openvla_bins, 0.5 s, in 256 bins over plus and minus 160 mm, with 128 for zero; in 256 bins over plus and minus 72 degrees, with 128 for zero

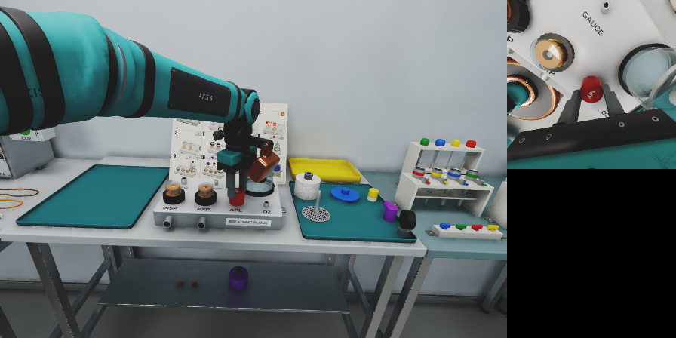R -44 56 698, -4 91 41, 56 -32 77, 40. Camera 436, 4 -91 -41

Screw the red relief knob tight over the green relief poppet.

128 128 128 124 213 166 81
